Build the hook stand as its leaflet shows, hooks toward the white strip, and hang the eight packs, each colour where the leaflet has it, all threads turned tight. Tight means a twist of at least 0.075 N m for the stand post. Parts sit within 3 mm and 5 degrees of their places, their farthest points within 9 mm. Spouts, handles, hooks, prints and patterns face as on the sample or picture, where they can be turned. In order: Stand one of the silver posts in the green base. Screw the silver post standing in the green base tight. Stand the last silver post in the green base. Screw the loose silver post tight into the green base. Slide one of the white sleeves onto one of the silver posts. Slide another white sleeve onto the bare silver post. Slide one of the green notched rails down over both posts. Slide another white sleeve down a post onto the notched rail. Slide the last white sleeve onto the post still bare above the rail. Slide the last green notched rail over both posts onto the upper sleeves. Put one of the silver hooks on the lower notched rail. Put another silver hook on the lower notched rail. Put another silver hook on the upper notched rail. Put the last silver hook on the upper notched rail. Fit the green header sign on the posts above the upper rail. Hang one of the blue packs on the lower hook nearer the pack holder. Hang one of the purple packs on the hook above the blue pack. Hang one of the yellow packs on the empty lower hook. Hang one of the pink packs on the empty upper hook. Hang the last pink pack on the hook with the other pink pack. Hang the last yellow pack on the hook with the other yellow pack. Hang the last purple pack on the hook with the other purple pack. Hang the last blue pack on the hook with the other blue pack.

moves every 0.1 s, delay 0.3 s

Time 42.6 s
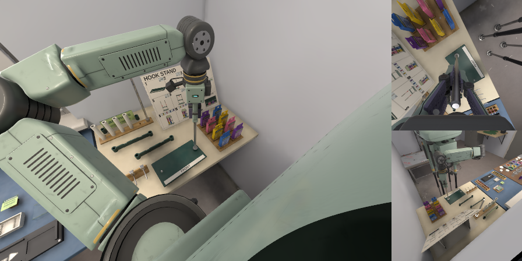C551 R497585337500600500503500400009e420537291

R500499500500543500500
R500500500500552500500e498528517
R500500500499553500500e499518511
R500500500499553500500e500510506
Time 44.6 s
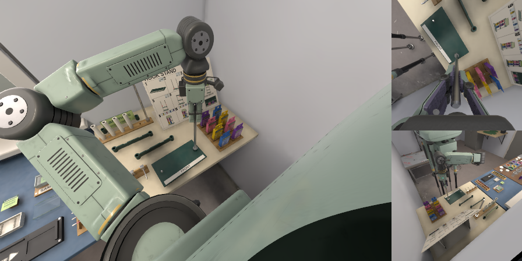C551 R497585338500600500504500600009e419547298

R500500500501554500500e500500500
R500500500501553500500e500499499
R500499500500554500500e500504502
R500499500500553500500e499502500
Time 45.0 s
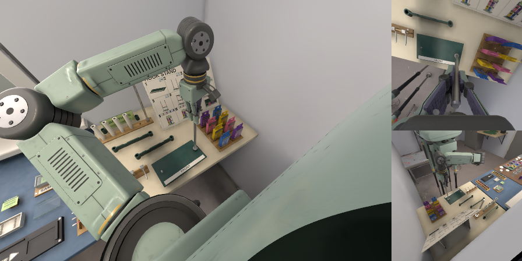C551 R497585338500600500573500568009e419547298

R500499500500554500500e500502501
R500500499500552500500e500498499
R500500500500549500500
R500499500500532500500
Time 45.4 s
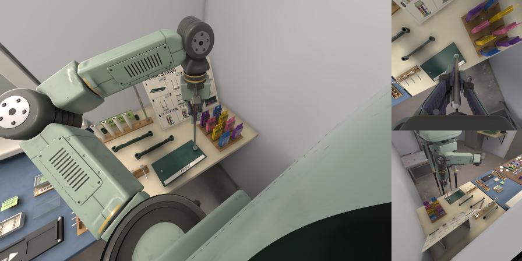C551 R497585337500600500600500496009e419547298

R500499500500513500500
hold
hold
hold
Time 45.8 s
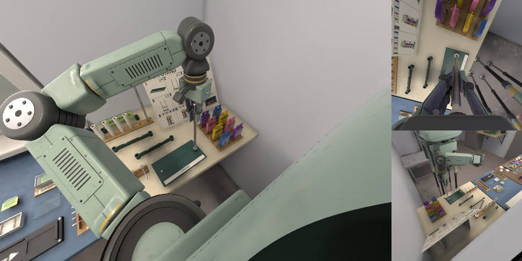C551 R497585337500600500578500437009e420550299

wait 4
R500498500500500500510
R500498500500500500509
hold
hold
R500501500500488500500
